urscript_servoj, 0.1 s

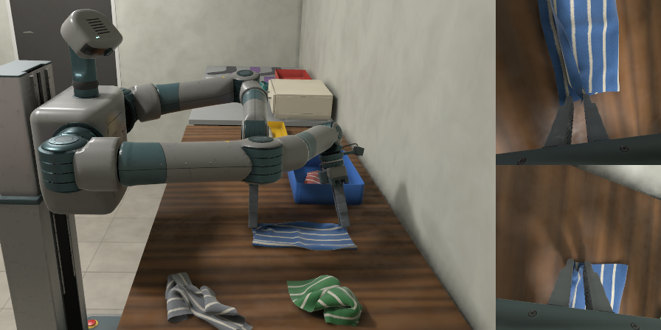R joints 91 -1 -95 57 -108 96 58, 762 -13 23, 22 -33 -92, -3 -94 33, 18. L joints 97 26 -101 118 -89 60 90, 498 -21 22, 0 -33 -94, -2 -94 33, 18. Torso joints 569. Base. Camera 449 -1204 676, 2 93 -37, 100 -2 2
servoj([1.5838, -0.0202, -1.6630, 1.0034, -1.8805, 1.6715, 1.0044]) # right
rq_move(219) # right
servoj([1.6932, 0.4498, -1.7670, 2.0545, -1.5475, 1.0530, 1.5690]) # left
rq_move(219) # left
set_torso([0.569])
set_base([0.000, 0.000, 0.0000])

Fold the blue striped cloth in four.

servoj([1.5877, -0.0150, -1.6447, 1.0147, -1.8706, 1.6576, 1.0063]) # right
servoj([1.7139, 0.4459, -1.7685, 2.0470, -1.5149, 1.0887, 1.5591]) # left
set_base([0.000, 0.000, -0.0005])
